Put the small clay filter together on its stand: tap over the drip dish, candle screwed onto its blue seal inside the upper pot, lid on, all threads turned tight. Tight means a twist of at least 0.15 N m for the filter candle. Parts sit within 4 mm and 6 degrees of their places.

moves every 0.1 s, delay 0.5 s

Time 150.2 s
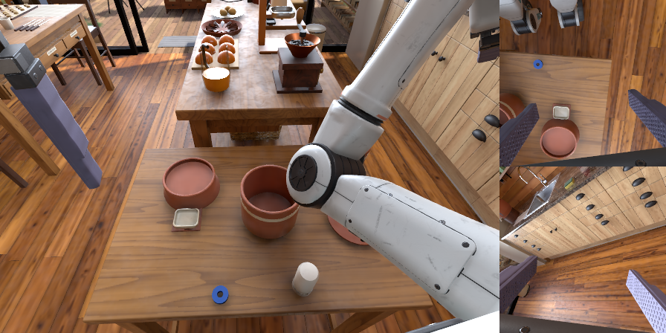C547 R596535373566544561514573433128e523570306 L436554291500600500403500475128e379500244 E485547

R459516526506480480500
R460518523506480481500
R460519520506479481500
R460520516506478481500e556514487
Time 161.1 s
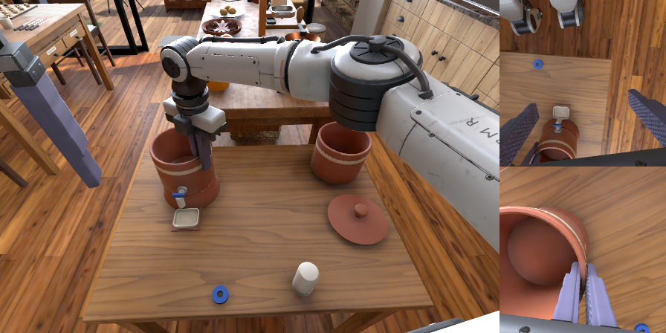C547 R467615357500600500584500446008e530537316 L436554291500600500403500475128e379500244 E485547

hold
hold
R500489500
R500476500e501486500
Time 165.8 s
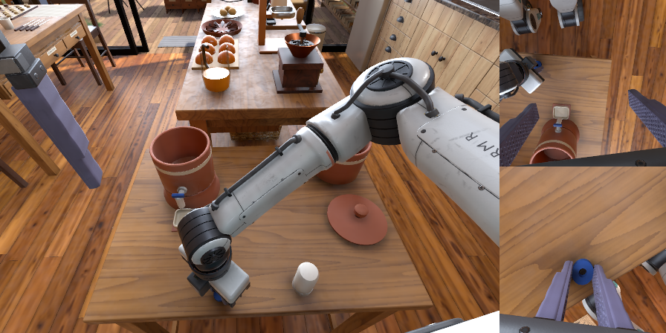C547 R481647293500600500576500434029e540544319 L436554291500600500403500475128e379500244 E485547

R532478535
R532478535
R532479536
R532480536e528490491
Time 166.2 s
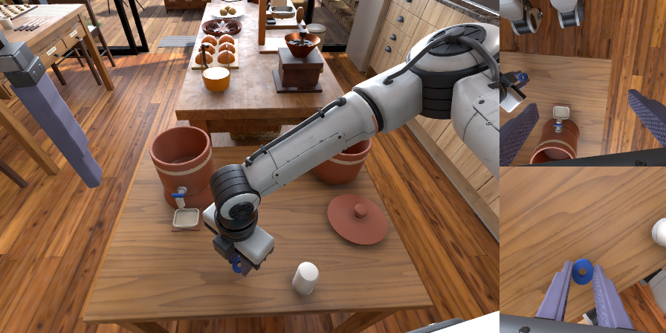C547 R492637306500600500576500435029e554535320 L436554291500600500403500475128e379500244 E485547

R532480536e526490490
R532480536e523492490
R532482536
R532482537
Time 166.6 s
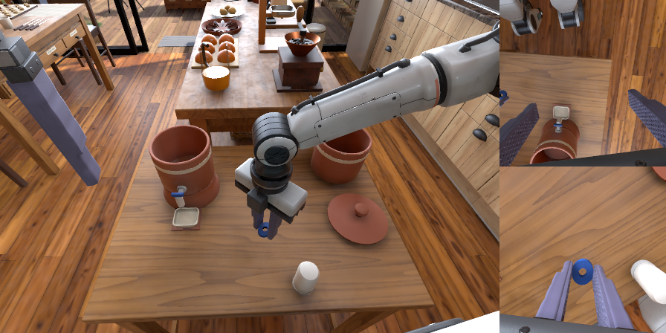C547 R504628319500600500576500435029e572528318 L436553291500600500403500475128e379500244 E485547

R533483536
R533484537
R533485537e506497496
R533487538e502496498
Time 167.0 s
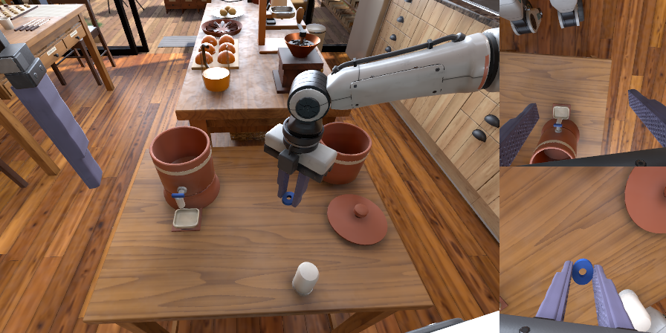C547 R520619337500600500576500435029e585525313 L436554291500600500403500475128e379500244 E485547

R534489538
R534493538
R534497538
R533504538
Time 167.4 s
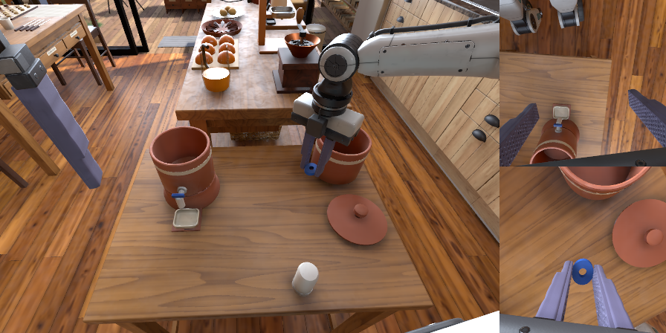C547 R533612351500600500576500435029e592525309 L436554291500600500403500475128e379500244 E485547

R532513536
R525527529
R517540521e482522509
R509547511e485523508
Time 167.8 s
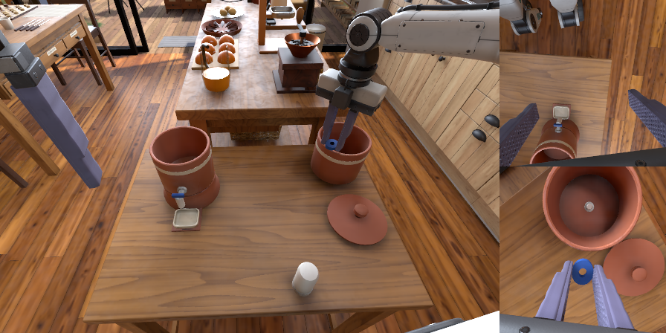C547 R550607370500600499576500434029e592525309 L436554291500600500403500475128e379500244 E485547

R503547504501500499500
R500538501
R499526500
R499513500
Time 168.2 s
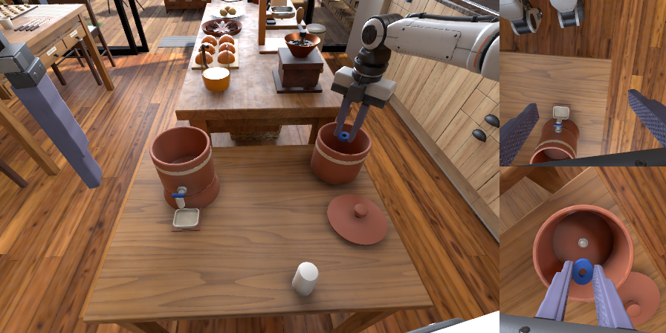C547 R563616384500600499576500434029e586532313 L436554291500600500403500475128e379500244 E485547

hold
hold
R500505500
R500511501
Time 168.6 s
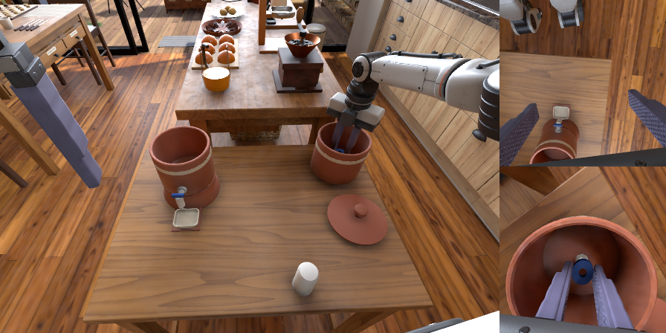C547 R564634386501600500576499435029e580542316 L436554291500600500403500475128e379500244 E485547

R500513501
R500511500
R500511500
R500515500
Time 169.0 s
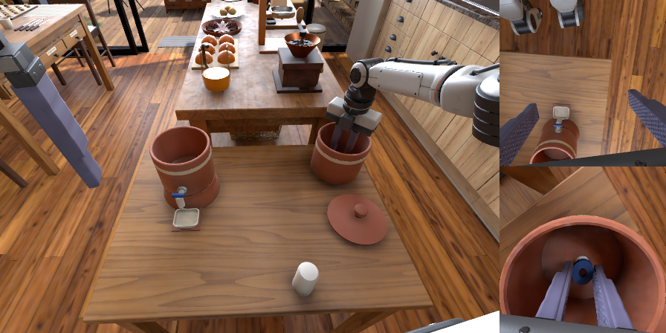C547 R564636386501600500576500435029e579544316 L436554291500600500403500475128e379500244 E485547

R500520500
R500524500
R500524500
hold
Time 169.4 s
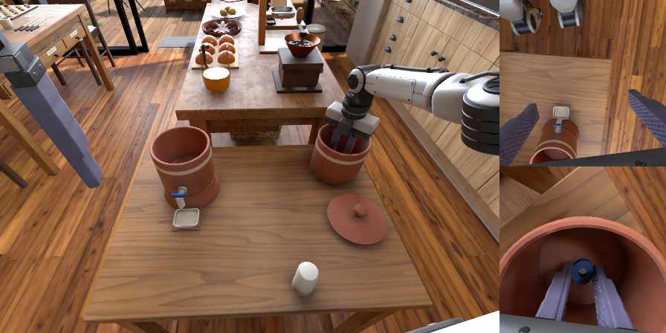C546 R564639386501600500575500434029e577547317 L436554291500600500403500475128e379500245 E485547

hold
hold
R500504500
R500501500500500501513
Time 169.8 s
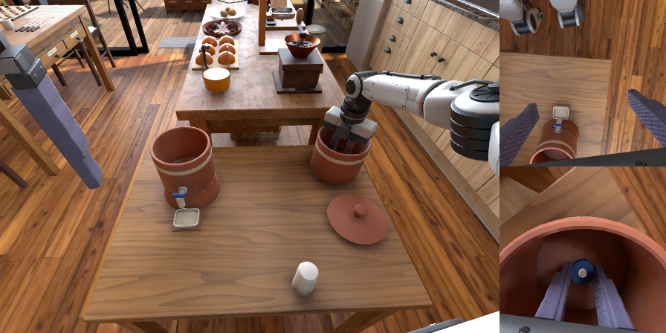C546 R564644386501600500575499434030e575550317 L436554291500600500403500475128e379500245 E485547

hold
R500500500500500500500
hold
hold
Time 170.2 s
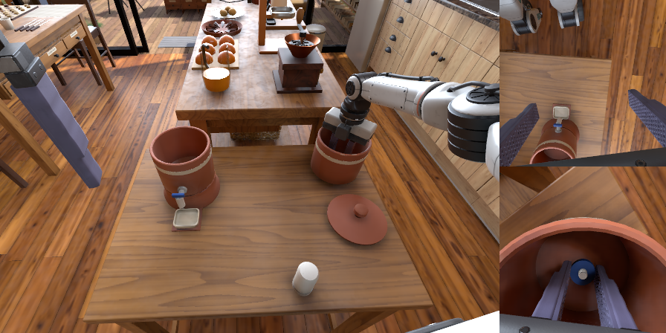C546 R564644386501600500575499434034e575551317 L436554291500600500403500475128e379500245 E485547

hold
hold
hold
R500489500
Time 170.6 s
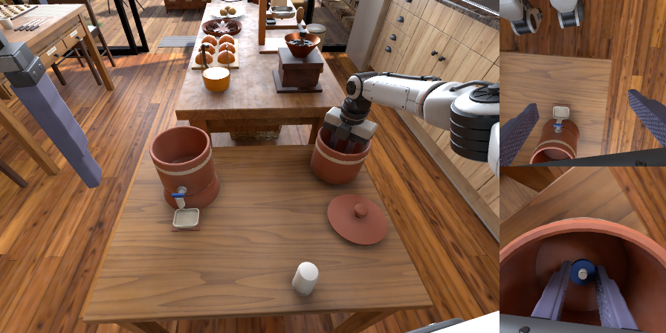C547 R564644386500600500575500434034e575551316 L436554291500600500403500475128e379500244 E485547

R500476499
R500461499500499500500e514474499
R500451500500499500503e513468498
R499446499500499500500e512469497
R498447496499498500504e510471495
R494454484499498500500
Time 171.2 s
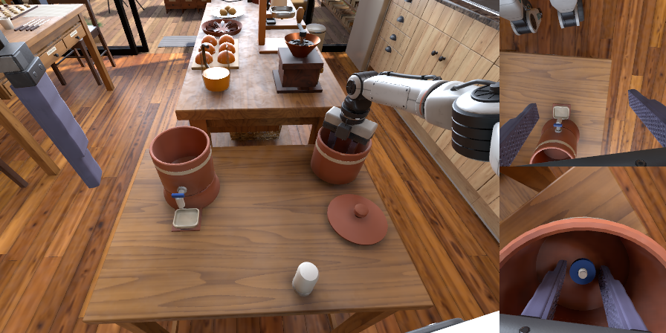C547 R564643386500600500575500434046e576549316 L436554291500600500403500475128e379500244 E485547

R488464470499498500506
R483478459500498500500
R479491452
R478501449499498501500
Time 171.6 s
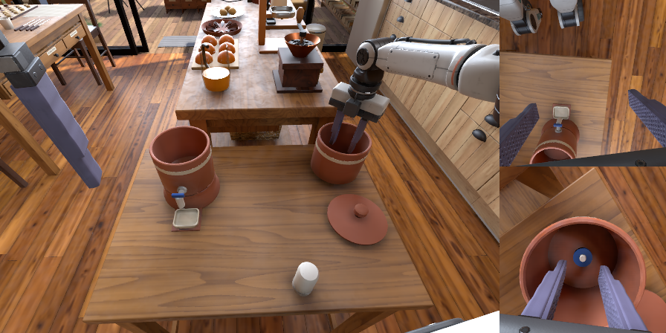C547 R564622386501600501576500435046e583537315 L436554291500600500403500475128e379500244 E485547

R478506450499498501504e519497486
R478509450499498500500e514498489
R478511449e511499491
R478513450499499501500e507501494
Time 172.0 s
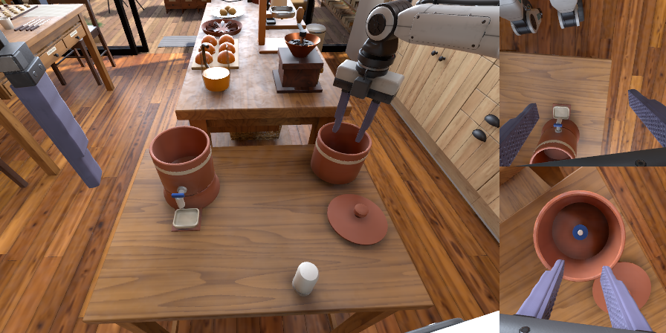C547 R560606377501600500578500438052e594526309 L436554291500600500403500475128e379500244 E485547

R478513451499498501504
R478513450499498500500
R479514450499498500500
R479514451
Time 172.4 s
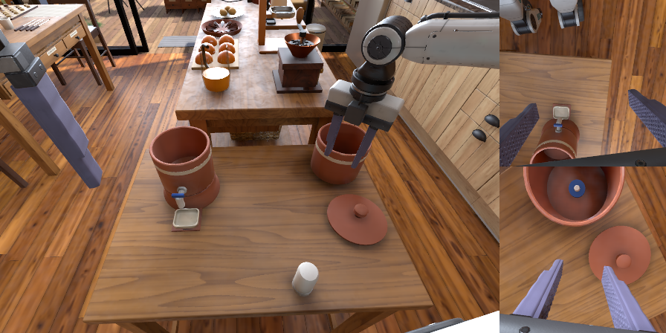C547 R550607352501600501580500440056e603524302 L436554291500600500403500475128e379500244 E485547

R478513451499498501500e488499509
R479512452
R480511454499499500500
R484508463499499500500
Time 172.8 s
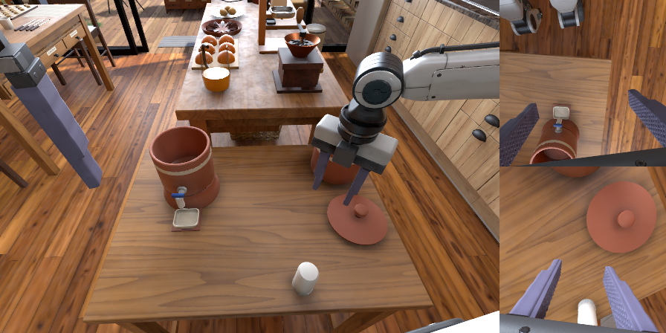C547 R540613330501600501581500442060e605525300 L436554291500600500403500475128e379500244 E485547

R489505475
R494503487
R498501496
hold
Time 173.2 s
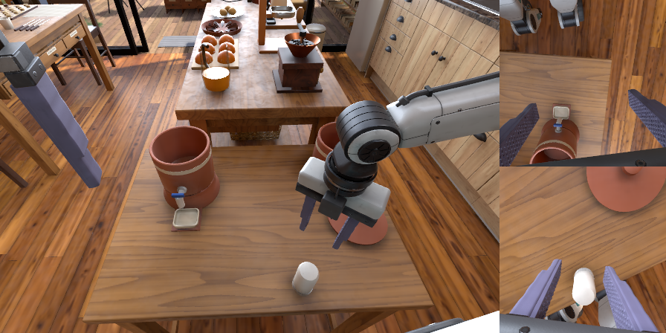C547 R531618309500600501583500444060e601525304 L436554291500600500403500475128e379500244 E485547

hold
R500500501500499500500
R500501500
R500509500
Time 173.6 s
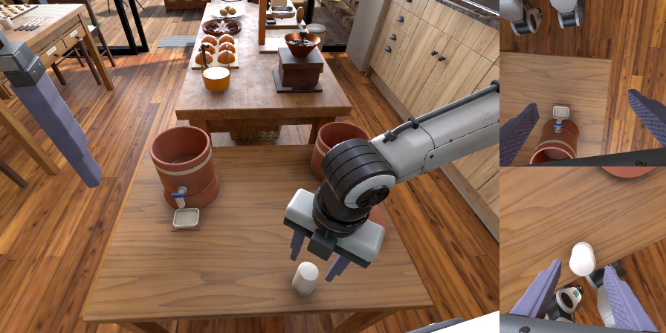C547 R525621297500600500583500445060e594526308 L436554291500600500403500475128e379500244 E485547

R501519500
R501525500
R500527500
R500522500e495511504
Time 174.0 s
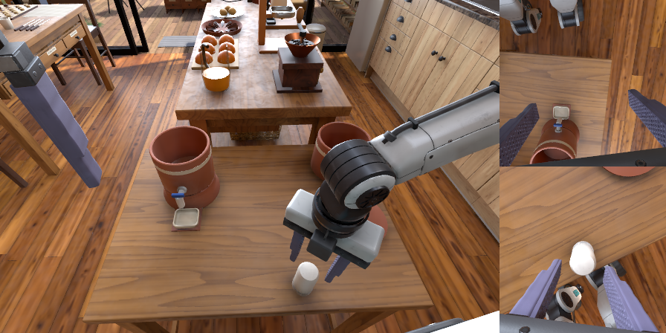C547 R525621297500600500584500445060e594526308 L436554291500600500403500475128e379500244 E485547

R499515500500500501460e496507502
R500508500500500500460e497502502
R500504500500500500460
hold
